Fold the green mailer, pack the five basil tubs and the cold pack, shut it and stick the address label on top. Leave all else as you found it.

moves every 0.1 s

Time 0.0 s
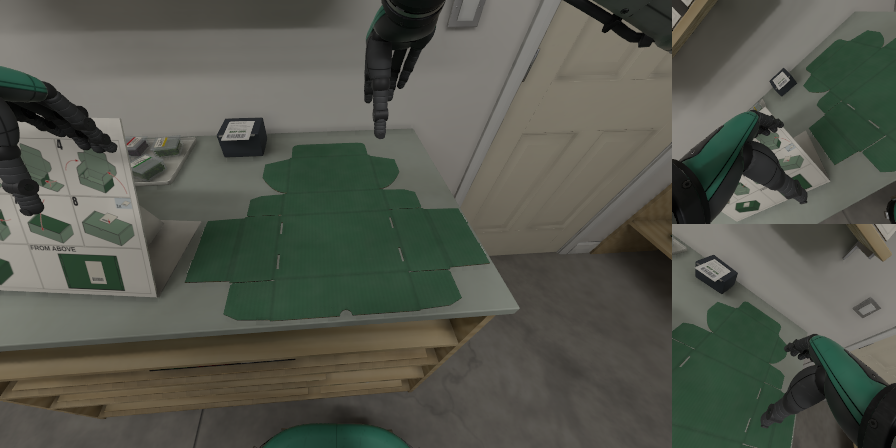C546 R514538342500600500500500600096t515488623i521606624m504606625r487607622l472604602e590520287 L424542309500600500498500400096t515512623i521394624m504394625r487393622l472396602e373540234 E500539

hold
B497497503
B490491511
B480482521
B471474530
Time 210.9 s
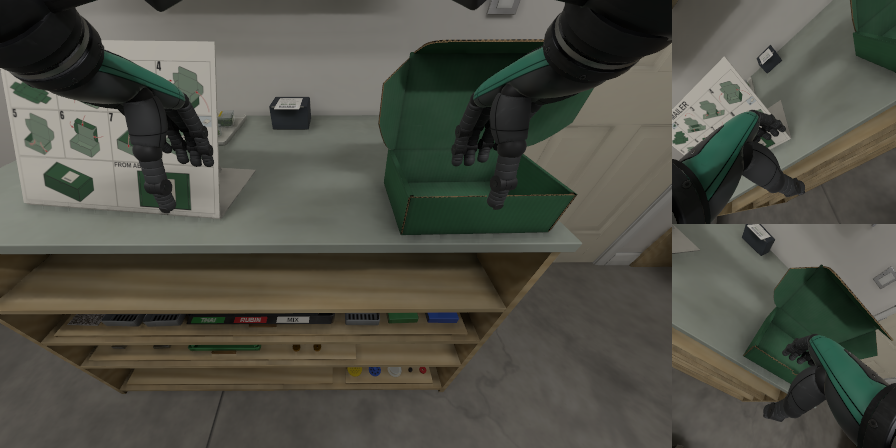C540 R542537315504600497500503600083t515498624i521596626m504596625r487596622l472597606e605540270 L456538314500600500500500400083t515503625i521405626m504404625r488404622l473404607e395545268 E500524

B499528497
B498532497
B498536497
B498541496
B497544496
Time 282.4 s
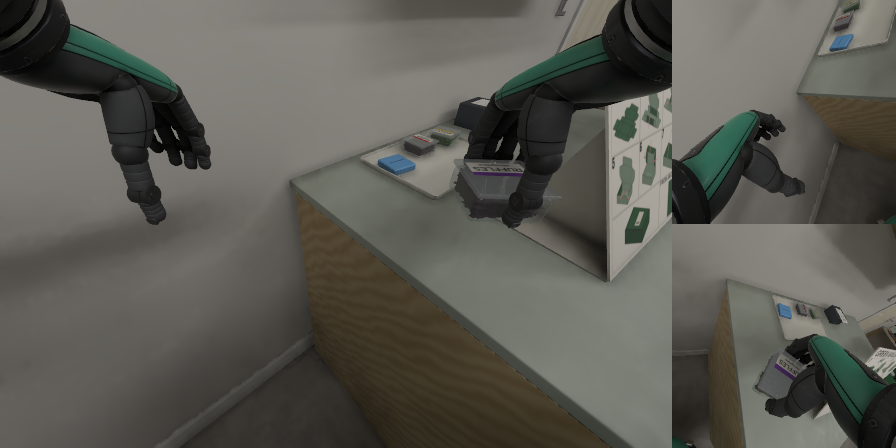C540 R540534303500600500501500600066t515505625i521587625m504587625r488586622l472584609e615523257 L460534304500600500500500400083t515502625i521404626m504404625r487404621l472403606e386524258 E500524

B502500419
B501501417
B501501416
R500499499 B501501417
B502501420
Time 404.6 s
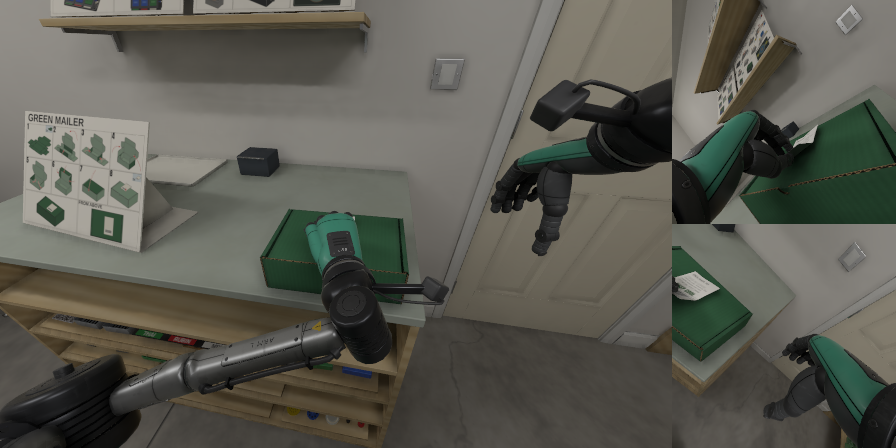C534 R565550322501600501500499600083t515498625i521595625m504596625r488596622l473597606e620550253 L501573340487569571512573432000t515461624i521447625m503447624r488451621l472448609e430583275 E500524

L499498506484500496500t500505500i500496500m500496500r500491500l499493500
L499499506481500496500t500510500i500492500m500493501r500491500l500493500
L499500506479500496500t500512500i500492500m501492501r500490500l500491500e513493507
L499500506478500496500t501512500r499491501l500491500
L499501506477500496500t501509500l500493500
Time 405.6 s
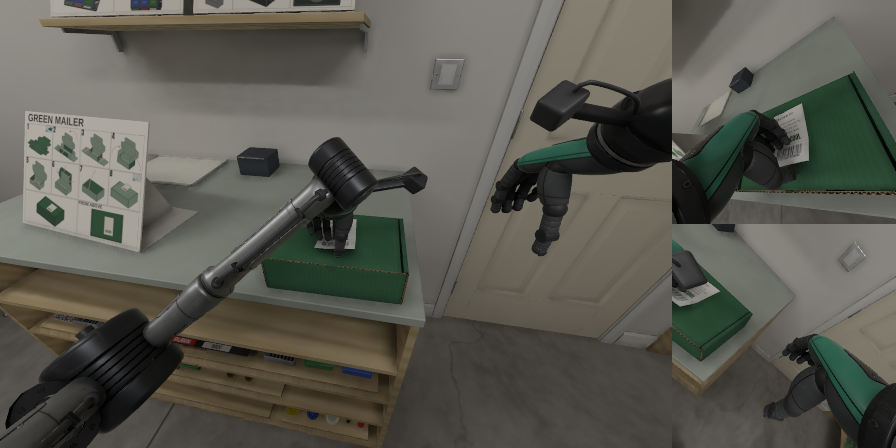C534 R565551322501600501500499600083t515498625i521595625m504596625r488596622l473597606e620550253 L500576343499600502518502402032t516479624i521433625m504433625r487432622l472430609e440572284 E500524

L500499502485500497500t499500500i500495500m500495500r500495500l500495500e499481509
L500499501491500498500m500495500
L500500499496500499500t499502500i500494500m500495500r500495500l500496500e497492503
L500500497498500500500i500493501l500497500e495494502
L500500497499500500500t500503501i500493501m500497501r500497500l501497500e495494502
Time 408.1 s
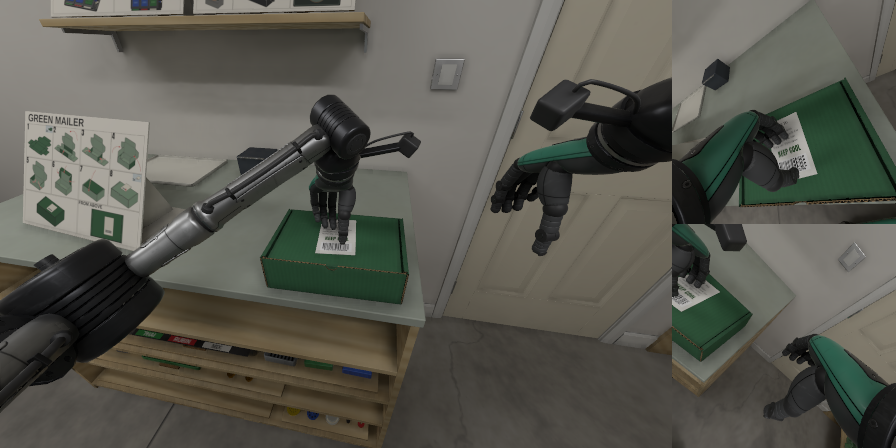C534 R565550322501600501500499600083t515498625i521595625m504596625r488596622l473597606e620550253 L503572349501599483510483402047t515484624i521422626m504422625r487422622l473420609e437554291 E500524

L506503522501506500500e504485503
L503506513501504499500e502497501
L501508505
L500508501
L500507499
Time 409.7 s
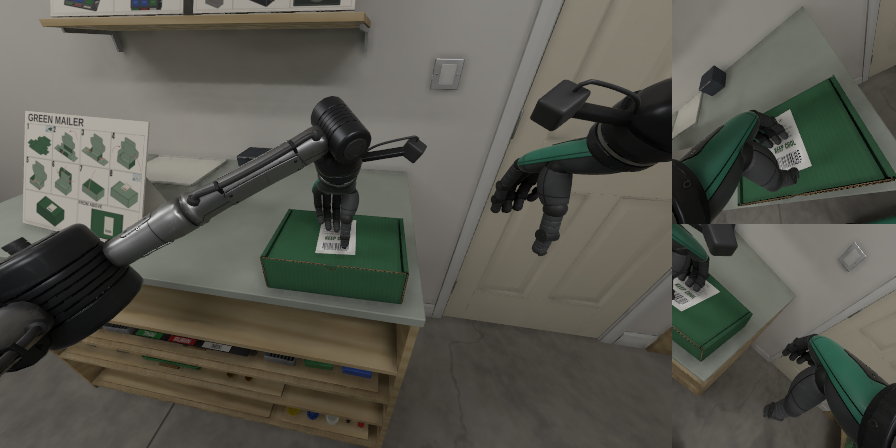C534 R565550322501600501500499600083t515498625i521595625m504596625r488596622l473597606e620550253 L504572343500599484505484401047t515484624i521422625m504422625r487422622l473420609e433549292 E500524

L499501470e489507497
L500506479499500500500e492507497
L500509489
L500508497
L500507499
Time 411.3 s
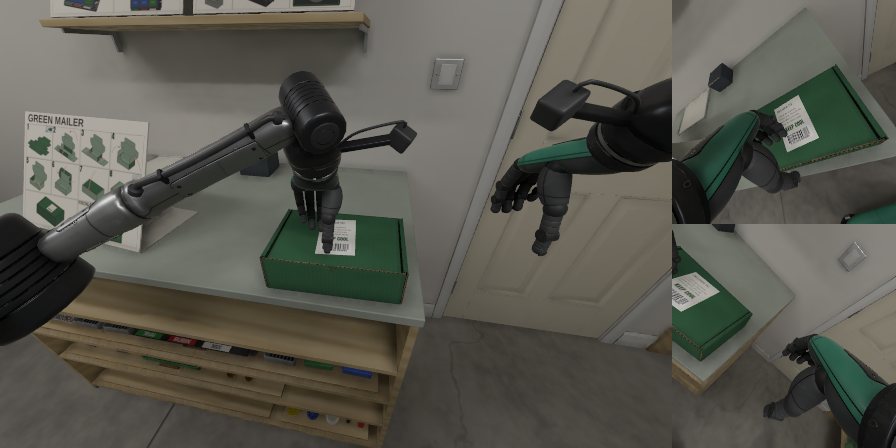C534 R565550322500600501500499600083t515498625i521595625m504596625r488596622l473597606e620550253 L495564334500599484504484401059t515490624i521416626m504416625r487415622l473415609e421544289 E500524

L445483491502501500500t500502500i500499500m500498500r500498500l500497500e449486477
L441484490501502500500t500507500i500494500m500494500r500494500l500494499e450492472
L442483489501502500500t500502500i500498500m500498500r500499500l499497500e454496469
L442485489501501500500t500507500i500494500m500493500r500494500l500494498
L442484490501501500500t500502500i500498500m500498500r500498500l500499500
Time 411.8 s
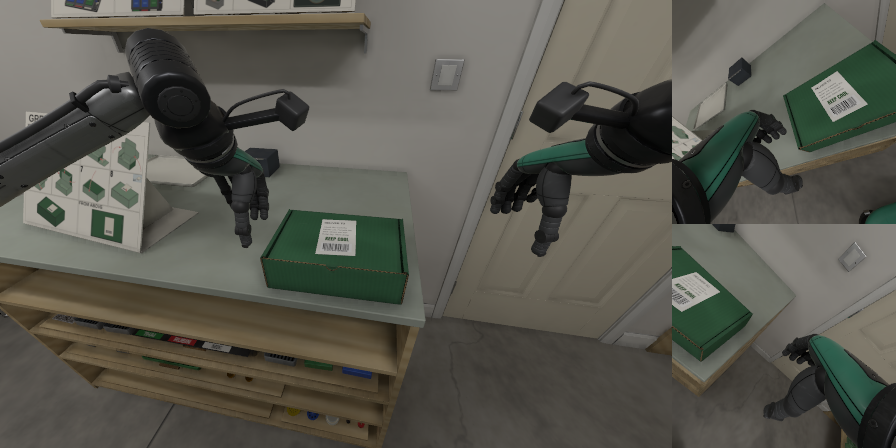C534 R565551322501600501500499600083t515498625i521595625m504596625r488596622l473597606e620550253 L465556329501599488502488401071t515496624i521410625m504410625r487410622l472408608e396540274 E500524

L444485491501501501500t500506500i500494500m500494500r500493500l500495498
L449486491501501501500
L460489493
L473492495500501500500
L487496498
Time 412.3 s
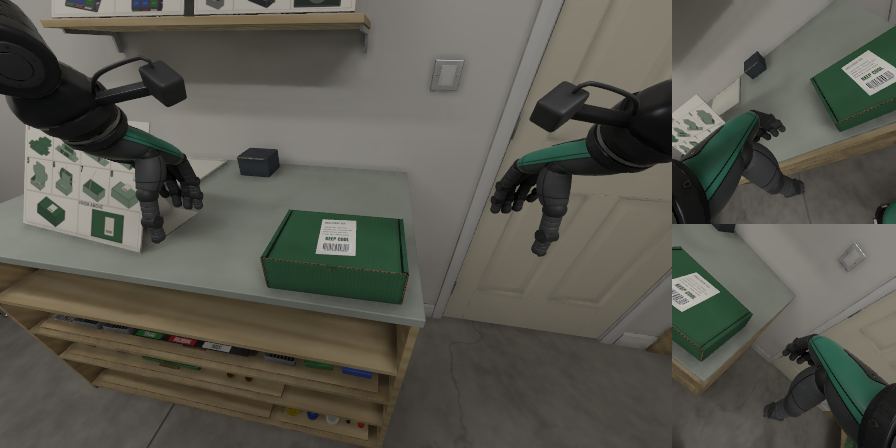C534 R565551322501600501500499600083t515498625i521595625m504596625r488596622l473597606e620550253 L442550325500600490500490400083t515502624i521405625m504404625r487403622l472403606e383539258 E500524

hold
hold
hold
hold
hold
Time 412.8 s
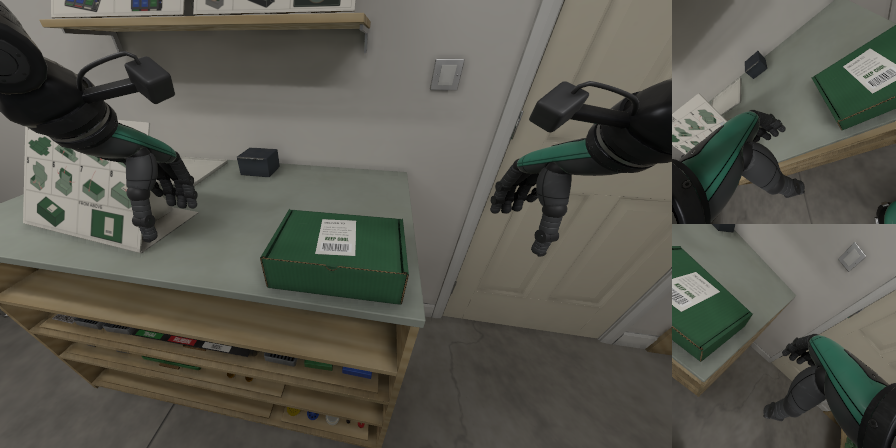C534 R565551322501600501500499600083t515498625i521595625m504596625r488596622l473597606e620550253 L441549325500599490500490401083t515502624i521405625m504404625r487403622l472403606e382539258 E500524

hold
hold
hold
hold
hold
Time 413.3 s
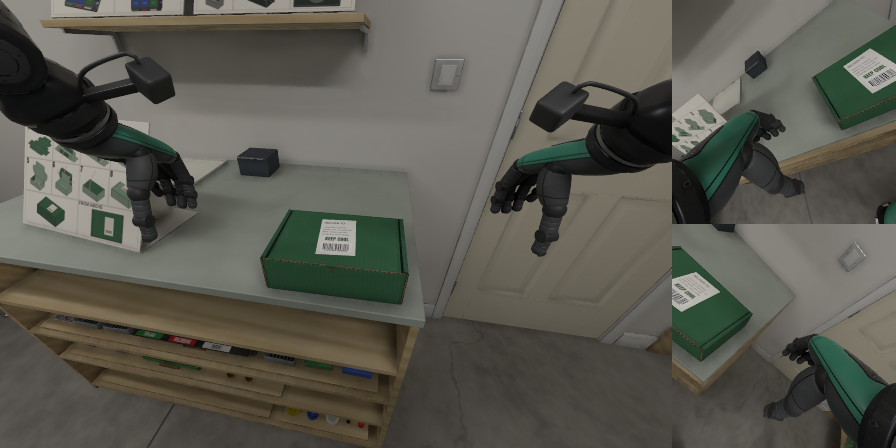C534 R565551322501600501500499600083t515498625i521595625m504596625r488596622l473597606e620550253 L441549325500599490500490401083t515502624i521405625m504404625r487403622l472403606e382539258 E500524

done
